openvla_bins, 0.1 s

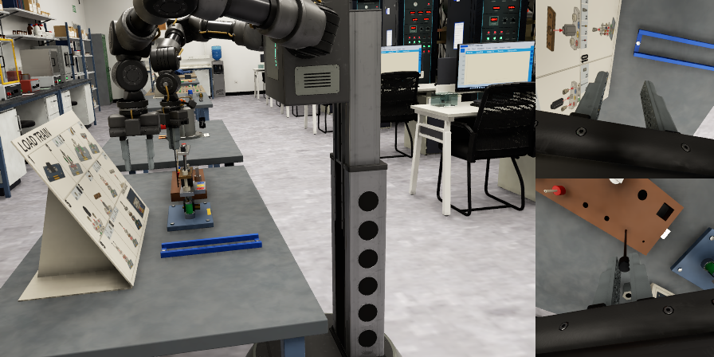R -319 -113 1691, 4 97 25, 81 11 -57, 13. L -303 -32 1170, 4 97 26, 99 -7 10, 42. Base. Camera 1242, -5 -97 -25

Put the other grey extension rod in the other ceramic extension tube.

129 113 119 128 123 127 0 128 128 128 128 128 128 97 128 128 128
